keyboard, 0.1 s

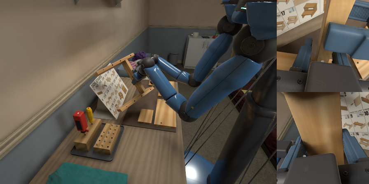R -43 384 884, -75 21 -63, -43 57 70, 72. L -14 433 857, -29 75 60, 74 -22 63, 42. Base. Camera 681, 0 52 85, 100 0 0

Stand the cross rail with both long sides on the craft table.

R> x10 L> x40
